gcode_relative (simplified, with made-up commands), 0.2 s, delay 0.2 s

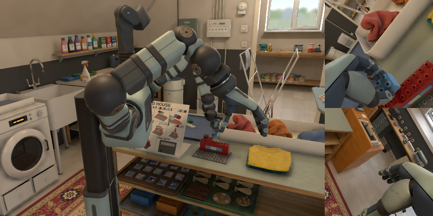R 435 -358 441, 0 0 -100, 100 0 0, 81, tips 13 -10 103, 18 89 104, 3 90 105, -11 90 102. L 435 348 123, 1 -1 -100, -33 -94 0, 26, tips 13 -19 104, 20 -58 105, 5 -58 105, -8 -35 47. Base. Camera 311 -975 701, -12 94 -31, 99 12 -2

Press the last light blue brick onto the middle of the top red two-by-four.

T1 G91 G1 X0.3 Y0.2 Z0.0
T2 G91 G1 X-0.2 Y-0.7 Z-1.9 A0.0 B0.0 C-0.4 S12.0
